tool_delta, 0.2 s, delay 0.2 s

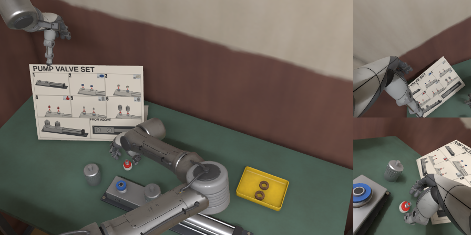R -194 1176 799, 0 100 0, -89 0 46, 56, tips 13 15 134, 25 87 136, 6 87 135, -11 43 71. L -357 747 905, 0 100 0, -15 0 -99, 104, tips 9 10 133, 25 -112 135, 6 -113 135, -11 -113 131. Camera 1227, -1 76 65, 100 1 0

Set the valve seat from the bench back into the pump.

R500500532500500500499t500501500i500500500m500499500r500500500 L500500500500500500500
